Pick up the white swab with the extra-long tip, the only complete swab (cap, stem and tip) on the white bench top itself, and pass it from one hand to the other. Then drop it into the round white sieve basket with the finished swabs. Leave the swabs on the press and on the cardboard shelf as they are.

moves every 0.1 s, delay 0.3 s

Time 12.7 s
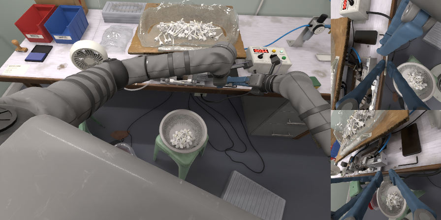C558 R575645379455563563586551510025e620605256 L563644376532587538493542410004e460598344

R504496495
R511488488
R524483482500500500506 L496506497
R538482480 L487516490501500501500
R546485483500499500514 L477528482501499503500
R548489486 L468539476501497505500
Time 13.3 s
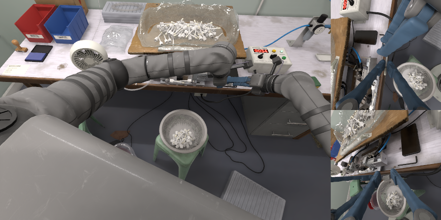C558 R577642377455563563586551510029e623604253 L563644376532587538493542410004e459598344

R544493490500499500510 L463544472500496507500
R538496493 L460548470500496509500
R528497495500500500500 L460549469500496509500
L459549470501496509500
L459548470501495509500
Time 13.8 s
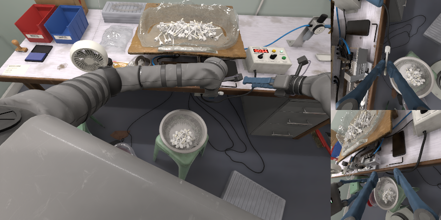C558 R595637371455563563586551510051e629600246 L552658367526588540494543410004e451606339

R502500500 L459548469501495510500
L460549470501495509500
L461550471501496509500
L463552475500497507500e485516483
L467555481e484512485
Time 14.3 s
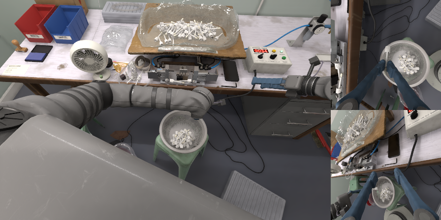C558 R601637370455563563586551510051e630599245 L535678355511590542494543410004e444615332

L473556489e487509488
L480554497e492508490
L488548504e498506493
L494540509
L498528509
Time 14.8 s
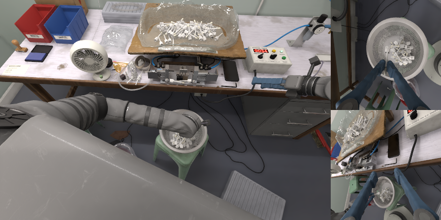C558 R601637370455563563586551510051e630599245 L521700346503590543494543410004e439620325

L499515506
L500506503
hold
hold
hold
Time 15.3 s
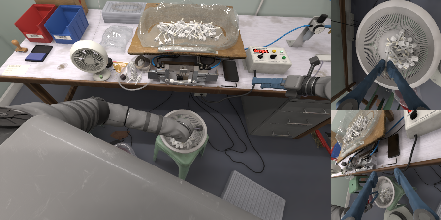C558 R601637370455563563586551510051e630599245 L519714349503591542494542410004e440622324

L500500500500500500528
hold
hold
hold
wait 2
L500497499
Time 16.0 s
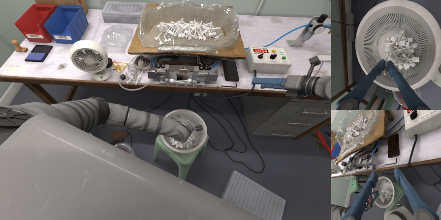C558 R601637370455563563586551510051e630599245 L519714349503591542494542410024e440622324

L500486494
L499471488500500500504
L498456481
L498446478500500500515e486495503
L498445477e489495503
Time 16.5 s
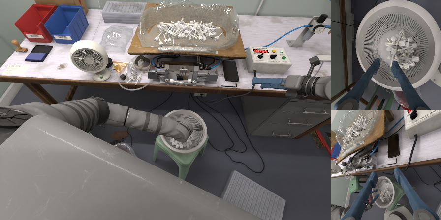C558 R601637370455563563586551510051e630599245 L519712348503591542494542410034e439621324

L498448480501500501519e493496503
L498457482
L499465486
L499478491
hold
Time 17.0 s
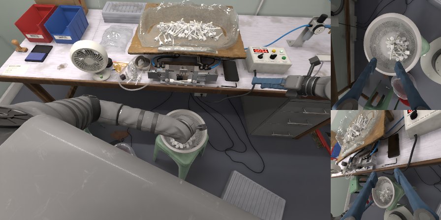C558 R601637370455563563586551510051e630599245 L518691340504590542494543410060e434620325

hold
L500499499
hold
hold
hold
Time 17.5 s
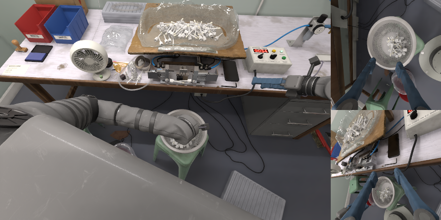C558 R601637370455563563586551510051e630599245 L518683337503590543493543410060e434620325

hold
hold
hold
hold
hold
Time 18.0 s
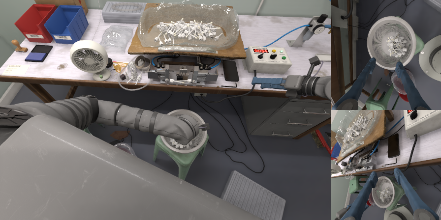C558 R601637370455563563586551510051e630599245 L518683336503590543493543410060e434620325

hold
hold
hold
hold
hold
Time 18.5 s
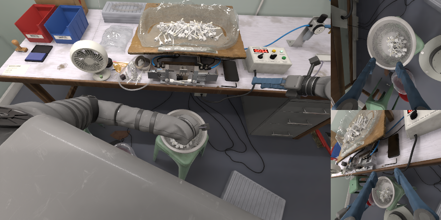C558 R601637370455563563586551510051e630599245 L518683336503590543493543410060e434620325

done
